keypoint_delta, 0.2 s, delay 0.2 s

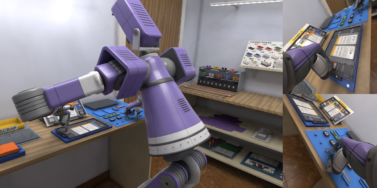R -37 507 1270, 0 100 0, -98 0 22, 10, tips 17 29 107, 18 65 108, 6 43 74, -10 40 66. L -373 478 1008, 0 100 0, 5 0 -100, 0, tips 21 -44 80, 18 -48 125, 7 -43 74, -10 -40 66. Base. Camera 1316, 1 25 97, 100 -5 0

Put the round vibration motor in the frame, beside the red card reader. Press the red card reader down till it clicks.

R501508499495501501504501499t500501500i500499500m500500499r500500500 L500505500499500500500500500t501500500i500500501m500500500r500499500 B500500500
